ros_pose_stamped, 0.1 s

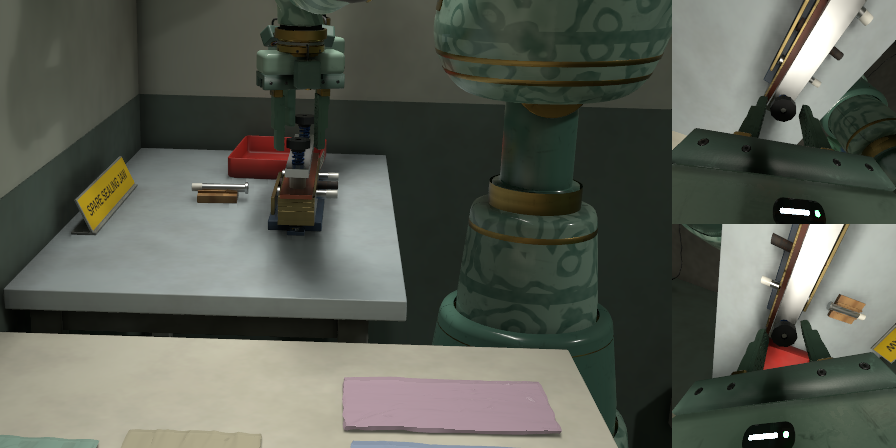R 328 -194 925, 0 -1 -100, 82 57 0, 46. L 325 -5 925, 0 -1 -100, -95 -32 1, 46. Base. Camera 249 1390 1202, 2 -96 -27, -100 -2 3
right_pose: {position: {x: 0.3275, y: -0.1945, z: 0.9250}, orientation: {x: 0.465, y: 0.885, z: -0.003, w: 0.003}}
right_gripper: {position: 0.0460}
left_pose: {position: {x: 0.3254, y: -0.0045, z: 0.9252}, orientation: {x: 0.812, y: -0.584, z: 0.001, w: 0.004}}
left_gripper: {position: 0.0456}
base: {forward: 0.0000, left: 0.0000, turn_left: 0.000}

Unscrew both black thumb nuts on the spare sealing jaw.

right_pose: {position: {x: 0.3278, y: -0.1946, z: 0.9246}, orientation: {x: 0.366, y: 0.931, z: -0.002, w: 0.003}}
right_gripper: {position: 0.0220}
left_pose: {position: {x: 0.3257, y: -0.0046, z: 0.9258}, orientation: {x: 0.871, y: -0.492, z: 0.001, w: 0.004}}
left_gripper: {position: 0.0216}
